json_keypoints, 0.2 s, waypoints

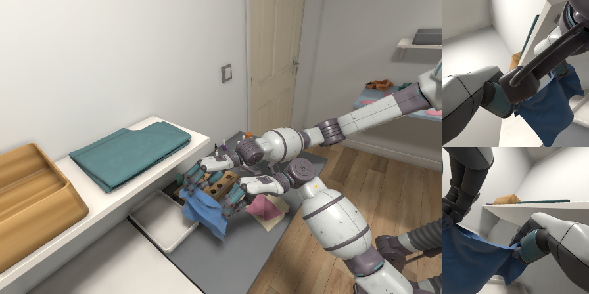R 900 154 232, 57 51 -65, 49 42 76, 0, tips 20 54 151, 32 68 154, 6 67 153. L 753 220 233, 56 53 -64, -47 -43 -77, 0, tips 21 -53 151, 25 -71 155, 7 -65 153. Base. Camera 624 604 755, 27 -78 -57, -96 -27 -9
{"right": {"points": [831.9, 93.6, 309.8, 895.3, 150.2, 224.5, 905.1, 158.7, 239.7], "thumb": [20.4, 54.1, 151.1], "index": [32.3, 68.0, 153.8], "middle": [5.8, 67.0, 152.7]}, "left": {"points": [686.2, 156.6, 310.1, 748.6, 215.4, 225.6, 758.1, 224.1, 240.9], "thumb": [20.9, -53.2, 150.9], "index": [25.0, -71.1, 154.8], "middle": [6.8, -64.7, 152.7]}, "base": [0.0, 0.0, 0.000]}

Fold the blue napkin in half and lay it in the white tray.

{"right": {"points": [834.4, 93.6, 312.6, 898.6, 153.6, 230.2, 907.8, 162.1, 245.9], "thumb": [25.8, 84.2, 135.9], "index": [28.8, 45.8, 143.5], "middle": [6.5, 58.6, 148.6]}, "left": {"points": [686.9, 151.1, 314.4, 748.4, 214.0, 232.2, 757.2, 222.7, 247.9], "thumb": [25.9, -82.7, 136.5], "index": [29.1, -44.8, 143.3], "middle": [6.8, -55.8, 147.7]}, "base": [-0.1, 0.0, 0.000]}
